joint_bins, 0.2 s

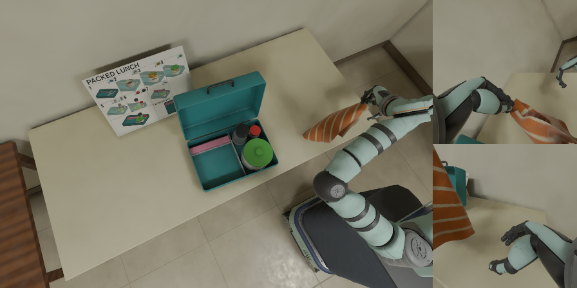R joints 102 79 -99 121 57 -25 113, 532 -123 921, -2 64 -77, 100 4 0, 44, tips 12 11 105, 18 67 106, 4 67 105. L joints 107 55 -53 105 103 -97 79, 546 45 1129, 16 -7 -99, -89 42 -17, 0, tips 12 -38 105, 20 -41 105, 4 -39 105. Torso joints 171. Base. Camera 434 729 1823, 27 -18 -95, -44 -90 5

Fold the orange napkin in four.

128 129 128 128 128 129 127 139 128 128 128 128 128 128 128 128 128 124 126 125 137 119 130 137 0 128 128 128 128 128 128 128 128 128 128 128 128 128
